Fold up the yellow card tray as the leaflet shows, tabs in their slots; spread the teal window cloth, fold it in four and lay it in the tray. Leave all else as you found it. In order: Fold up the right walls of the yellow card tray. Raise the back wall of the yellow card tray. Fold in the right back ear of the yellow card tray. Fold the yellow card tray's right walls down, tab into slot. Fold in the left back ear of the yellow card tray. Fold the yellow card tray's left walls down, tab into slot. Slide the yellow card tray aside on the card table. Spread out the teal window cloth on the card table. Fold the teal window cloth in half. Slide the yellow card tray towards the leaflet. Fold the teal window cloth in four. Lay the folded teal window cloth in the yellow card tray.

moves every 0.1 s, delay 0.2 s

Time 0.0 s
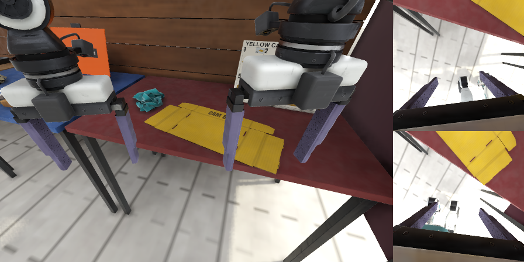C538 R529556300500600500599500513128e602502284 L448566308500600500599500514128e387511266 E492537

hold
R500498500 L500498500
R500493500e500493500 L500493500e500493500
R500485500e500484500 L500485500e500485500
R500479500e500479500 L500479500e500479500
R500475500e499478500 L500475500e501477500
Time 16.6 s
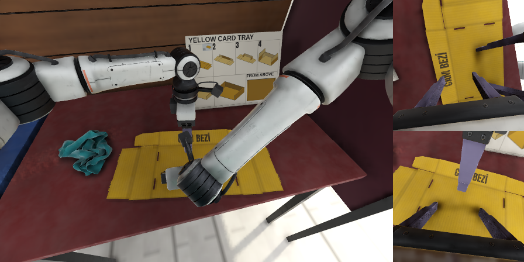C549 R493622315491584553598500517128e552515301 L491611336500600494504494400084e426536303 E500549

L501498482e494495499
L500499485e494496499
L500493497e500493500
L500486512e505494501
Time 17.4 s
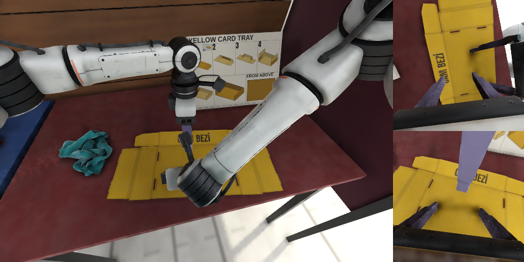C549 R493622315491585553598500517128e552515301 L491606340500600493505493400084e428533303 E500549

L499531518
L500531506
L501518495
L501502486
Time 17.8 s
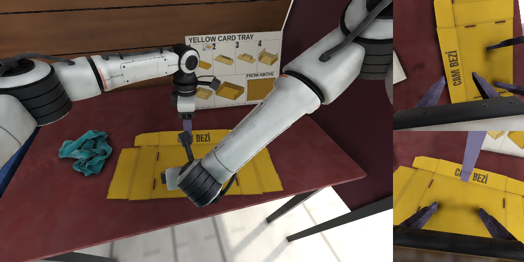C549 R493622315491585553598500517128e552515301 L491617346500600493504493400084e434540304 E500549

L501492479
L500488474499500500500e485489499
L501489475496500500500
L501493477492500500500
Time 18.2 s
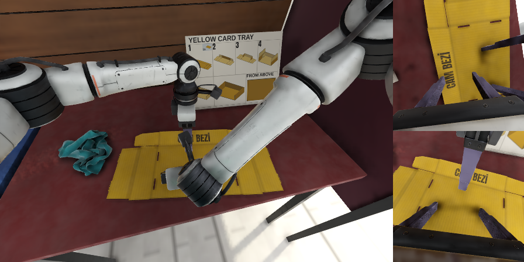C549 R493623315491585553598500517128e551516301 L491615337500600493504493400084e427538303 E500549

L501496478490500500500
L501497481493500500500
L500509495503500500500
L500522509512500500500
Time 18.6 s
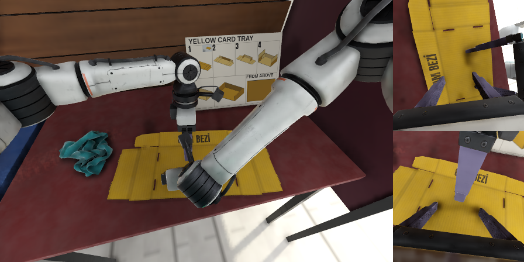C549 R493623315491584553598500517128e551516301 L492613327500599483504483402084e426539303 E500549

L500526511513500500500e494503499
L500523508509500500500
L500520505505500500500
L500518502502500500500
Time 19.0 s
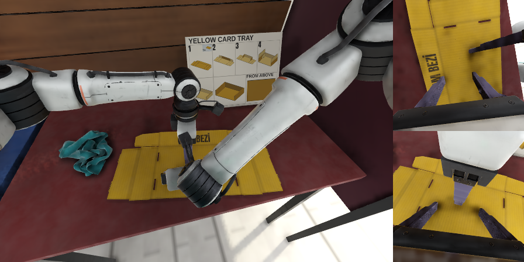C549 R493622315491584553598500517128e551516301 L492621330500600500504500400084e423540303 E500549

L500511501
hold
L500510500
hold
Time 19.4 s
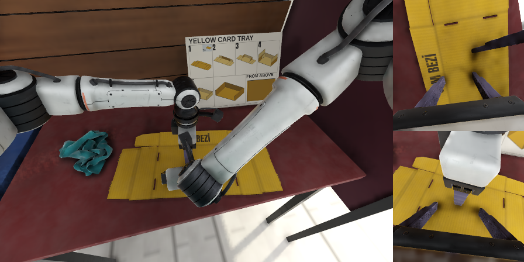C549 R493623315491584553598500517128e551516302 L492624331500600502505502400084e423541303 E500549

R504509501498500500460
R509494496496501499460
R518478491493502499460
R529470497489503499500
R541473505484505498500
